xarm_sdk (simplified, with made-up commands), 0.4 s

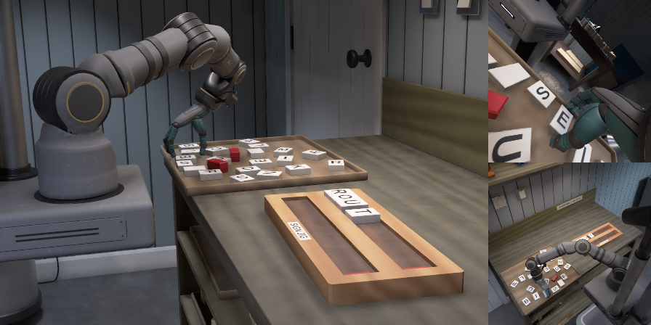R 300 392 33, 0 0 -100, -100 3 0, 54, tips 12 6 105, 18 73 105, 3 73 105. Base. Camera 93 -1165 369, 21 95 -23, 98 -22 -3
arm.set_servo_cartesian([299.6, 392.2, 33.0, 179.8, 0.0, -91.6])
arm.set_gripper_position(571)
arm.move_thumb(12.3, 5.9, 104.6)
arm.move_index(17.8, 72.6, 104.9)
arm.move_middle(3.3, 72.7, 105.2)
base.move(0.0, 0.0, 0.0)

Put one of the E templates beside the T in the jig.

arm.set_servo_cartesian([303.6, 392.1, 29.7, 179.8, 0.0, -91.5])
arm.set_gripper_position(574)
arm.move_thumb(12.4, 5.7, 104.6)
arm.move_index(17.8, 72.8, 104.9)
arm.move_middle(3.4, 72.3, 105.2)
